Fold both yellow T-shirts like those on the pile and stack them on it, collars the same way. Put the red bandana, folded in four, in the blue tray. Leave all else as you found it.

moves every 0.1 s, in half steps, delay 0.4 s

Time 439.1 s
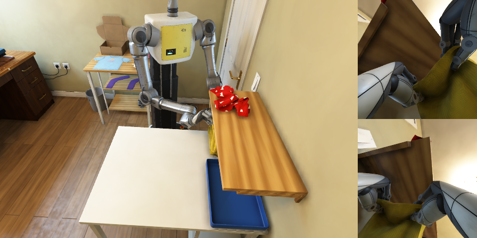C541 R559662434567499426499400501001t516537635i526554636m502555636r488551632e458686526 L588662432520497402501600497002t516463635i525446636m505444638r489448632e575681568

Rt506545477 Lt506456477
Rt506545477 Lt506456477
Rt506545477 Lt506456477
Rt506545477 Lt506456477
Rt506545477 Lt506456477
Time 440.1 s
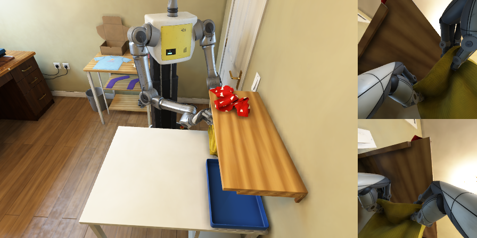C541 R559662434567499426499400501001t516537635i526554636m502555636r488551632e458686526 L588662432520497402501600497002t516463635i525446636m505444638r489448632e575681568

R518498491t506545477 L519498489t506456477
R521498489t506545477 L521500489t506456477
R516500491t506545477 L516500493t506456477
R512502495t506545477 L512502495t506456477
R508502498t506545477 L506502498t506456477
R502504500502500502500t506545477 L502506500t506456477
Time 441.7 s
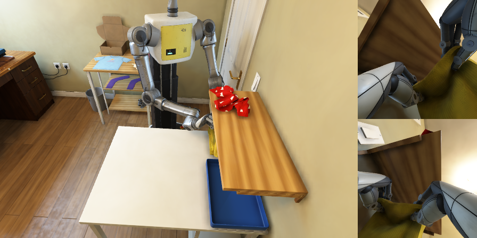C541 R565670432567503426502400498001t516537635i526554636m502555636r488551632e462685523 L594670430519501402500600501002t516463635i525446636m505444638r489448632e578679566

R499512530504500504500t506545477 L499512528506500500500t506456477e503508528
R499512528504500504500t506545477e491506518 L499512528504500500500t506456478
R499514526504500504500t506545477e488504509 L499514526504500500500t506456478
R499514526504500504500t506545477e488504509 L499516526506500502500t506456477
R499516526506500504500t506545477 L499512526506500502500t506456477
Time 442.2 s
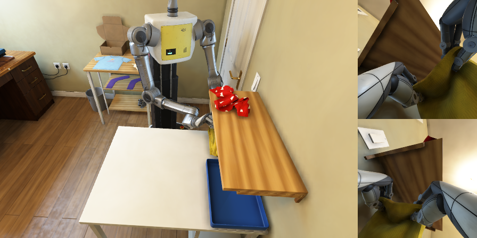C541 R565674438567508426506400494001t516537635i526554636m502554636r488551632e461686530 L594674436519507402499600507002t516463635i525446636m505444637r489448632e578682573

R499514526t506545477 L499514526506500500500t506456477
R501514526504500504500t506545477e490502510 L501514526506500500500t506456478
R501516526504500504500t506545477e488502509 L501516526506500502500t506456478
R499516526506498504500t506545477e493502516 L499514524506500502500t506456478
R499516526506498504500t506545477e495502518 L499516524506500500500t506456477
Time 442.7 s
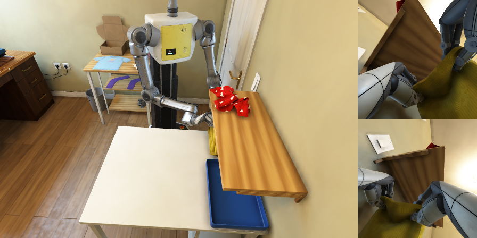C541 R565679444566514427510401490001t516537635i526554636m502554636r488551632e459688535 L594679443519512403497599512002t516463635i525446636m505444637r489448632e577684581

R499516526504500504500t506545477e489502512 L501516526506500500500t506456477
R499516524504500504500t506545477e492502510 L501516526506500500500t506456477
R499516522506500504500t506545477e495502516 L499516524506500502500t506456478
R499516522506500504500t506545477e497502518 L499516522506500502500t506456478
R499516524506500504500t506545477e493502514 L499518522506500500500t506456477
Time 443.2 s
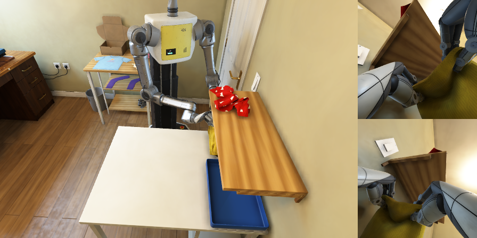C541 R566683451566519428513402486001t516537635i526554636m502554635r488551632e457688540 L595683449519518403497598517002t516463635i525446636m505444637r489448632e576686588

R499516524504500504500t506545477e493502512 L499516522506500500500t506456477
R499518522504500506500t506545477e493502512 L499516522506500502500t506456477
R499518520506500506500t506545477e495502512 L499516520506500502500t506456477
R499516520506500504500t506545477 L499516520506500500500t506456477
R499516520506498504500t506545477 L499516520506500500500t506456477
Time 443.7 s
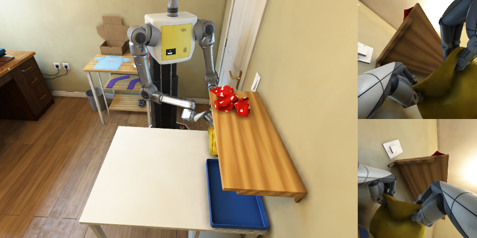C541 R566688456565524428516403482001t516537635i526554636m502554635r488551632e455689544 L595688455519523404495597522002t516463635i525446636m505444637r489448632e575687594

R499516522504498504500t506545477e496500510 L499516520506500500500t506456477
R499514520504500504500t506545477e494500506 L499514520506500500500t506456477
R499514520504500504500t506545477e494500506 L499516520506500502500t506456477
R499514520506500504500t506545477e496500508 L499514520506500502500t506456478
R499516518t506545477 L499512518506500500500t506456477
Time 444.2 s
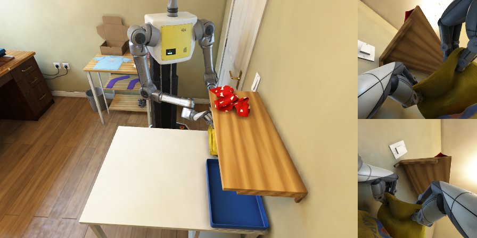C541 R566693462564531430521405478001t516536635i526554636m502554635r488551632e453689548 L595693461519529406494596528002t516463635i525446636m505444637r489448632e573687600

R497514516504500504500t506545477 L499514516506500500500t506456477
R497514516504500504500t506545477e498502508 L499514514506500500500t506456477
R499514516506500504500t506545477e494502502 L499512514506500502500t506456477
R499514512t506545477e496500502 L499512514t506456477
R497512512504500504500t506545477e502500510 L497514514504500500500t506456477
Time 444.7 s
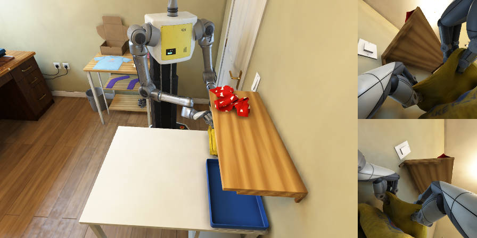C541 R566698467563535431524406474001t516536635i526554636m502554635r488551632e452689549 L595698466518534408493594533002t516463635i525446636m505444637r489448632e572687605

R497512512t506545477e502500510 L499514512504500500500t506456477
R499512512504500502500t506545477e500500504 L498512510506500500500t506456478
R500508508t506545477 L498506508t506456478
R498504504502500502500t506545477 L498502504t506456477
Rt506545477 Lt506456477
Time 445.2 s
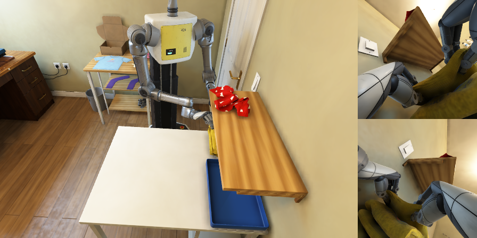C541 R567702470562539432527408471001t516536635i526554636m502554635r488551632e451689552 L596701469518538409492593537002t516463635i525446636m505444637r489448632e571688608

Rt506545477 Lt506456477
Rt506545477 Lt506456478
Rt506545477 Lt506456478
Rt506545477 Lt506456477
Rt506545477 Lt506456477
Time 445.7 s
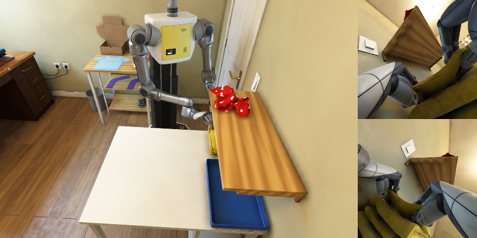C541 R567704472561542433529409469001t516536635i526554636m502554635r488551632e451689553 L596704471518540410492591540002t516463635i525446636m505444637r489448632e570688609

Rt506545477 Lt506456477
Rt506545477 Lt506456477
Rt506545477 Lt506456477
Rt506545477 Lt506456477
Rt506545477 Lt506456477
Rt506545477 Lt506456477
Rt506545477 Lt506456477
Rt506545477 Lt506456477
Rt506545477 Lt506456477
Rt506545477 Lt506456477
Rt506545477 Lt506456477
Rt506545477 Lt506456477
Rt506545477 Lt506456477
Rt506545477 Lt506456477
Rt506545477 Lt506456477
Rt506545477 Lt506456477
Rt506545477 Lt506456477
Rt506545477 Lt506456477
Rt506545477 Lt506456477
Rt506545477 Lt506456477
Rt506545477 Lt506456477
Rt506545477 Lt506456477
Rt506545477 Lt506456477
Rt506545477 Lt506456477
Rt506545477 Lt506456477
Rt506545477 Lt506456477
Rt506545477 Lt506456477
Rt506545477 Lt506456477
Rt506545477 Lt506456477
Rt506545477 Lt506456477
Rt506545477 Lt506456477
Rt506545477 Lt506456477
Rt506545477 Lt506456477
Rt506545477 Lt506456477
Rt506545477 Lt506456477
Rt506545477 Lt506456477
Rt506545477 Lt506456477
Rt506545477 Lt506456477
Rt506545477 Lt506456477
Rt506545477 Lt506456477
Rt506545477 Lt506456477
Rt506545477 Lt506456477
Rt506545477 Lt506456477
Rt506545477 Lt506456477
Rt506545477 Lt506456477
Rt506545477 Lt506456477
Rt506545477 Lt506456477
Rt506545477 Lt506456477
Rt506545477 Lt506456477
Rt506545477 Lt506456477
Rt506545477 Lt506456477
Rt506545477 Lt506456477
Rt506545477 Lt506456477
Rt506545477 Lt506456477
Rt506545477 Lt506456477
Rt506545477 Lt506456477
Rt506545477 Lt506456477
Rt506545477 Lt506456477
Rt506545477 Lt506456477
Rt506545477 Lt506456477
Rt506545477 Lt506456477
Rt506545477 Lt506456477
Rt506545477 Lt506456477
Rt506545477 Lt506456477
Rt506545477 Lt506456477
Rt506545477 Lt506456477
Rt506545477 Lt506456477
Rt506545477 Lt506456477
Rt506545477 Lt506456477
Rt506545477 Lt506456477
Rt506545477 Lt506456477
Rt506545477 Lt506456477
Rt506545477 Lt506456477
Rt506545477 Lt506456477
Rt506545477 Lt506456477
Rt506545477 Lt506456477
Rt506545477 Lt506456477
Rt506545477 Lt506456477
Rt506545477 Lt506456477
Rt506545477 Lt506456477
Rt506545477 Lt506456477
Rt506545477 Lt506456477
Rt506545477 Lt506456477
Rt506545477 Lt506456477
Rt506545477 Lt506456477
Rt506545477 Lt506456477
Rt506545477 Lt506456477
Rt506543480i493477489m503488494r500501500 Lt506458480i494523488m500516491r500499500
R496496500t503527489i497493496m504498497r500508501 Lt503474489i497510495m501504495r500491501
Rt499500498i500514501m503513500r499523502 L498496502t499501498i500488500m501486498r500482501
R496494500t497485499i500523500m503521500r500524501 L498494502t497516500i501478501m500481499r500472501
R498492502t497481499i499521499m502517499r501519499 L498492502t497519500i500479500m500485498r500480500
R498492502t497483500i499516499m502516500r501511498 L498492502t497516500i500483499m500486499r500489498
R498494502t499495500i499506499m501507500 L498494502t499505500i499494499m500493500
R498494502i500501500e494500490 L498494502
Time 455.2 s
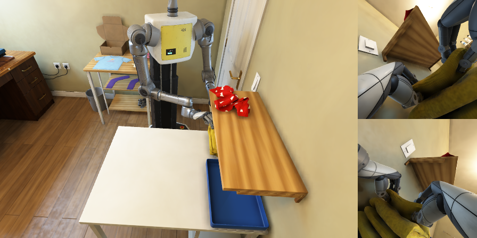C541 R566704472561542433529409469008t516538634i526562636m505562635r488565633e451689553 L596704471518540410492591540008t517462634i525439636m507436636r489435633e570688609

R498494502t500502500 L498494502t500499500i500501500
R498494502 L498494504
R498494504e492502490 L498494504
R496494508e490502490 L498494506
R496494508e494500500 L496494508
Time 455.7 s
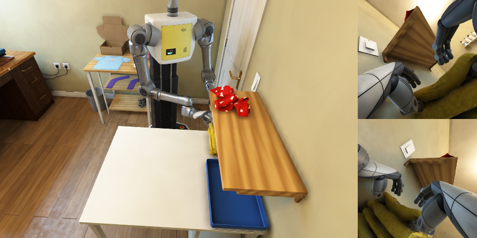C541 R566702472561542433529409469044t514521634i525580635m506580635r489580631e450689554 L596703471518540410492591540043t514479634i525420636m507420636r489420631e570688610

R496496510e498500508 L496494510
R495496514e498500508 L495496514
R493498518e496500510 L495498516
R493496520e493500512 L495498520
R493498522e493500514 L495498522
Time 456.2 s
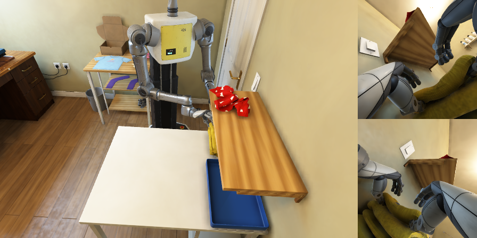C541 R566701473561542433529409469043t514521634i525580636m506580635r489581631e449690552 L595702472518541410492591540042t514478634i525420635m507420636r489420631e569688611

R493500526e491500516 L495496526
R493498528e491498516 L493498528
R491498530e489498518 L493498530
R489498532e487498519 L493498532
R488498534e487498519 L494498534
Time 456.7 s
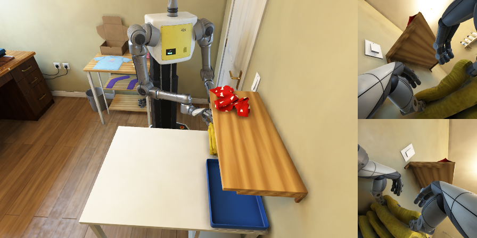C541 R565701477561542433529409469043t514521634i525580636m506580635r489581631e447690556 L595701476518541410492591540042t514478634i525420635m507420636r489420631e568687615

R488498536e487498521 L492496536
R490496540e485498521 L492496538
R488494540e485496523 L492494540
R488492538e487496525 L492492538
R488490536e489496526 L492488534
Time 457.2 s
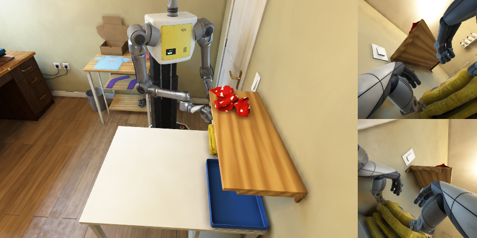C541 R563701486561542433529409469042t514521634i525580636m506580635r489581631e444689561 L594701485518541410492591540042t514478634i525420635m507420636r489419631e567686623

R491490528e491496522 L495490528
R495492516e496498510 L495492516
Re498500502
hold
hold
